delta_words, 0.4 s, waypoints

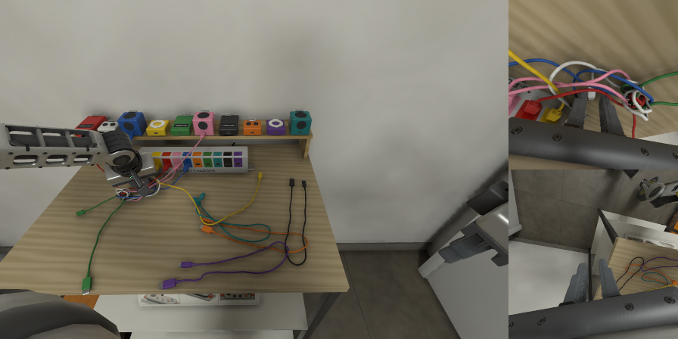R 300 310 165, -8 98 16, -90 0 -44, 19. L -338 478 468, -19 91 38, -89 0 -45, 20. Base. Head 25 42. Camera 504, 0 67 74, 100 0 0

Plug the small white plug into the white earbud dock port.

L right 6 down 7 near 4 tipnear 4 ccw 2 tipright 3 B500500500
